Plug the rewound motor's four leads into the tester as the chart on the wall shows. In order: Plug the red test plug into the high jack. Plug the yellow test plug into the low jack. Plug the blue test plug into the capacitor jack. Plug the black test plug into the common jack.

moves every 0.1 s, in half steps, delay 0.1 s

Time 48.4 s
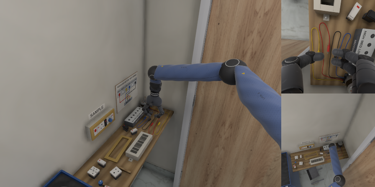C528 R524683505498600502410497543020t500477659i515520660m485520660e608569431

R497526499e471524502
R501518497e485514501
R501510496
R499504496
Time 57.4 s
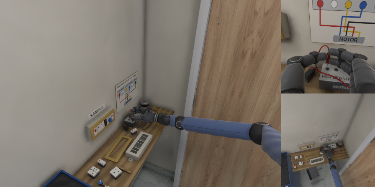C528 R485675506409505540540500591002t500487659i515509661m485513661e658648418

R497512497
R499506496
hold
hold
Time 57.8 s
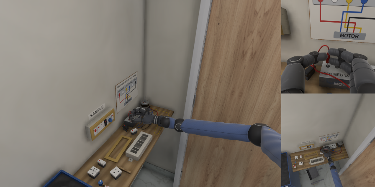C528 R485678506409504541541500591002t500487659i515509661m485513661e657650418

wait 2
R492498501
R487500505
R485502505
R488504507e480520499
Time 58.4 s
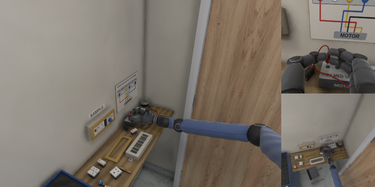C528 R484679506409504540541500591002t500487659i515509661m485513661e656650418

R489506504e483526493
R494508500e487526492
R497506499
R499508498
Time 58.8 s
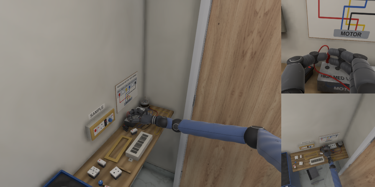C528 R482680508409504540540500591002t500487659i515509661m485513661e653654417

R499506498
R499506498
R499506496
R499506496
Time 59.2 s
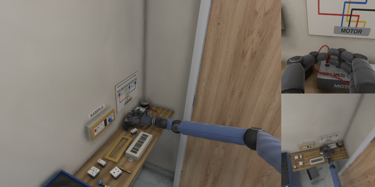C528 R482683508409504541541500591002t500487659i515509661m485513661e653656416

hold
hold
hold
R499506496
R499512496
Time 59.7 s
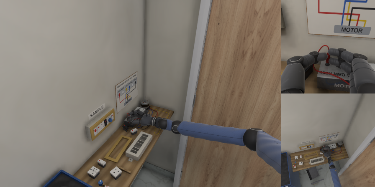C528 R481683508409504541541500591002t500487659i515509661m485513662e652656416

R501516496
R501516496
R499518496
R501520497
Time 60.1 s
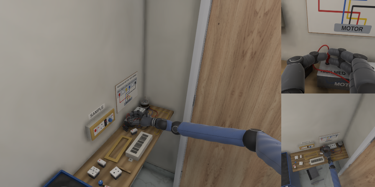C528 R481685508409504541541500591002t500487659i515509661m485513662e652657416

R501520497
hold
hold
R501506496t500518487i500486490m500483490
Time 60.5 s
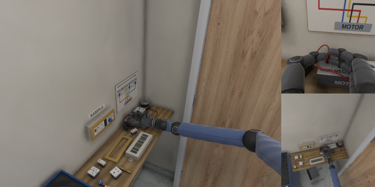C528 R481686508409504541541500591002t500487660i515509661m485513662e651658416

R501500496t500507494i500496495m500493494
R501498496t500495499i500508498m500505497
Rt500490499i500512499m500509498
Rt500489500i500513500m500510499
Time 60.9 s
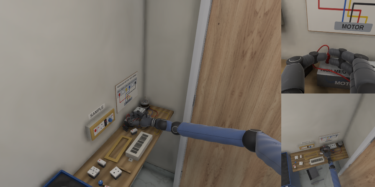C528 R481686508409504541541500591005t500485658i515512659m485514659e652658416

Rt500493500i500508501m500509501
R499498498t500498500i500503500m500507501
hold
R501496497m500503501
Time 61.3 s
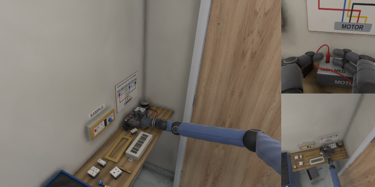C528 R482686508409504541541500591023t500476658i515522660m485523659e652658416

R519494489e518494498
R536490481501498497500m500501501e539482497
R540482481505498485500m500499500
R531478487511498473500m500498500
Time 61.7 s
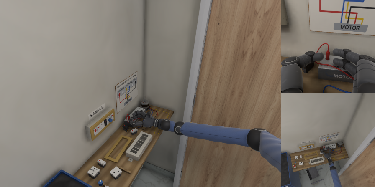C528 R487685506409506540540498592024t500477658i515522660m485525660e657656415

R531476491513496466500m500497500
R534478494514494461500
R539478497514492461500m500498500
R544478497512492462500e525416516
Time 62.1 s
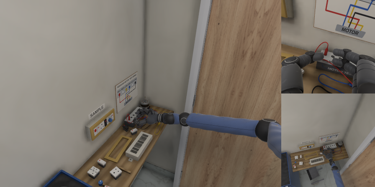C528 R494682504412524540535479591023t500477658i515522660m485522660e665643418

R547480496510490462500
R546478498511488464500
R547480500510486462500
R547482500510486462500
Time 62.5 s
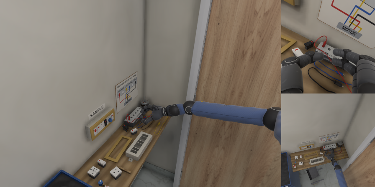C528 R505679504418543537521463591022t500477658i515522660m485522660e671626420

R546482498510486462500
R544484499508484463500e490430514
R543486501508482463500
R543488501508482463500
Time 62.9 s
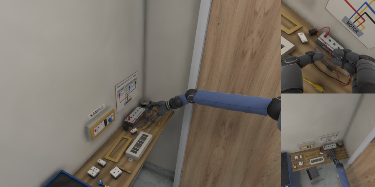C528 R515676505428561532500454589022t500477658i515522660m485521660e672612422

R540492500506480464500
R537492502504480464500
R532496501502480465500
R529496502502478465500e454446519
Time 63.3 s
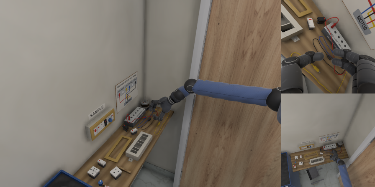C528 R525676505440576526476452584022t500477658i515522660m485521660e669601424

R526498501502478465500e443444518
R522500501503476467500
R520506501500476466500
R516502503499476467500
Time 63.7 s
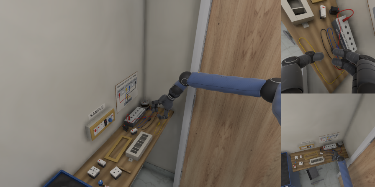C528 R531677506456588519451458577022t500477658i515522660m485521660e660590427

R511506500499474468500
R508508499497474469500
R506508500495474470500
R503510501495474470500
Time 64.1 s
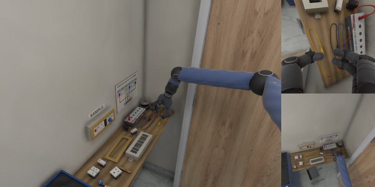C528 R535679506473596511430473566022t500477658i515522660m485521660e646582430

R500512500494474470500
R497514499494474470500e380476509
R495516498492474473500e384478503
R495514498493478479500e394480500
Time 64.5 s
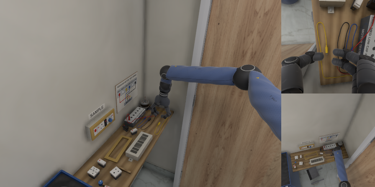C528 R536683507492600503415492551022t500477658i515522660m485521660e626576432

R497520497495488487500e427496499
R497522499
R501520496
R499512496
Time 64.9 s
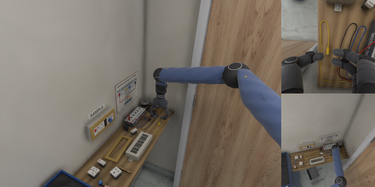C528 R536688507500600500411500545022t500477658i515522660m485521660e613573432

hold
R497500497
hold
hold
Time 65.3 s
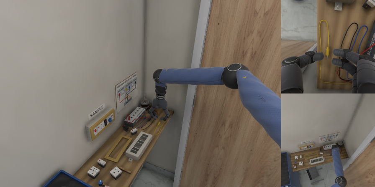C528 R536689507500600500411500545022t500477658i515522660m485521660e612574432

hold
R499514496t500501500i500499500m500498500
R498532494t500507497i500494498m500494497
R499538496t500502499i500499500m500498499
R497534499t500508496i500494497m500494497
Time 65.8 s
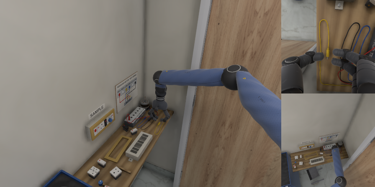C528 R536693506500600500411500545019t500478658i515521659m485520660e612577432

R499528496t500499501i500500501m500501501
R499522496t500502500i500497500m500498500
R501516496t500496503i500502502m500502502
R501512496t500498502i500501501
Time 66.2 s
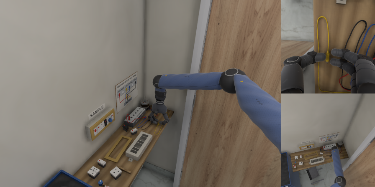C528 R536700506500600500411500545013t500482657i515518659m485517659e612581433

hold
R499498498
Rt500505500i500496500m500496500
Ri500495500m500495500
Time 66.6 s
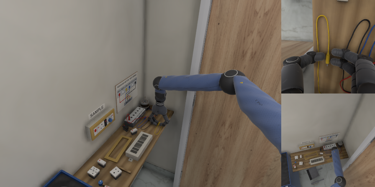C528 R536702506500600500411500545016t500480659i515518660m485518660e612582433

Rt500505500
Rt500504500i500495500m500495500
Rt500503500i500495500m500495500
Rt500499500i500495500m500500501
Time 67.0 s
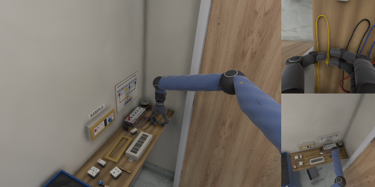C528 R536702506500600500411500545005t500485659i515513660m485513660e612582433

Ri500495500m500500499
Rt500504497i500498499m500496498
Rt500512493i500494496m500490495
Rt500518489i500489492m500485492
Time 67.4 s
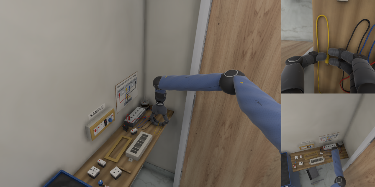C528 R536702506500600500411500545003t500485659i515509660m485512660e612582433

Rt500519487i500487491m500484491
R499492496t500520486i500486490m500483490
R499488496m500482490
R499482498t500520486
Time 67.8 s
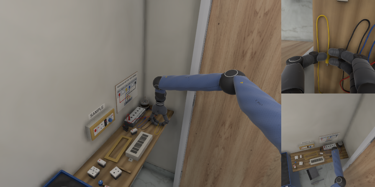C528 R536702506500600500411500545003t500486659i515510660m485513660e612582433

R499478498
R499476498e493492498
R499478496e493492498
R499478496e493496498
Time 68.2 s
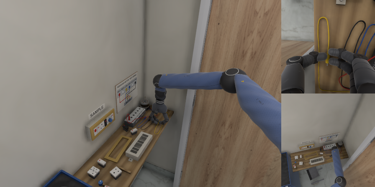C528 R536698506500600500411500545003t500486659i515510660m485513661e612580433

R499482496e491500499
R499488498e489504500
Re489506500
hold
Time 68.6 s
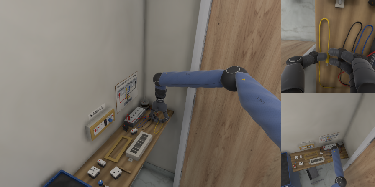C528 R536695506500600500411500545003t500486659i515510660m485513661e612578433

hold
R499490496503506503500
R499482496505512509500
R499472496506518517500
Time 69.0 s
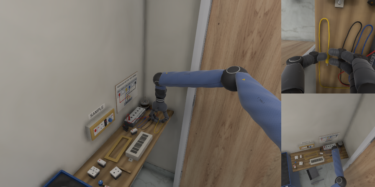C528 R536695507499600501411499546003t500486659i515510660m485513661e614577432

R495466498508522523500
R489464500509526524500
R482466502508528527500
R476468504506528528500
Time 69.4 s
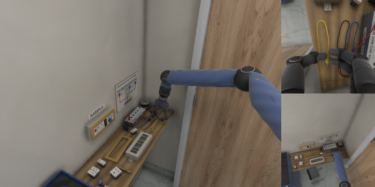C528 R534688507485599508421483559003t500486659i515510660m485513661e629578432

R474470505506526530500e562526495
R470472506505526530500e559528494
R468472505505526530500e553536494
R466476506503524531500e547540494
